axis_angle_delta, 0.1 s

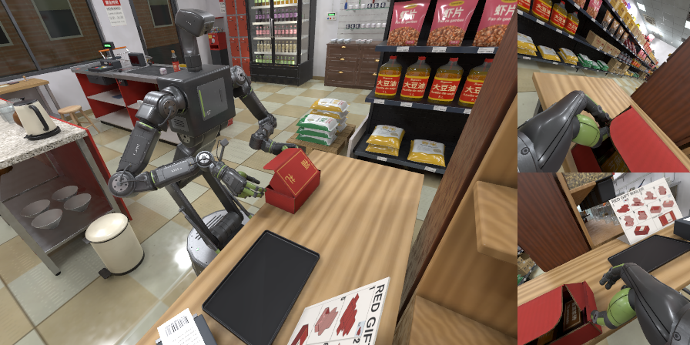R 429 -167 917, 53 64 -56, 78 -63 2, 50, tips 15 14 125, 24 80 125, 6 79 125, -10 40 65, -22 40 59. L 466 100 897, 86 -38 -35, -40 -92 2, 0, tips 15 -37 124, 23 -51 126, 7 -51 124, -10 -43 56, -22 -42 51. Base. Camera 868 -758 1477, -49 67 -56, 83 56 -7

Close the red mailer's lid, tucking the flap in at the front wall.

right position: 0.7 -1.3 3.8; rotation: -0.70 0.32 0.63 12.6; gripper: 5.1; thumb: 0.0 0.0 0.0; index: -0.1 0.0 0.0; middle: 0.0 0.0 0.0; ring: 0.0 0.0 0.1; little: 0.1 -0.1 0.1
left position: 0.0 -0.2 -0.2; rotation: -0.06 0.58 -0.81 0.6; thumb: 0.1 -1.8 -0.7; index: -0.3 1.3 -0.5; middle: -0.1 0.6 -0.3; ring: 0.0 0.0 0.0; little: 0.0 0.0 0.0
base: 0.0 0.0 0.0
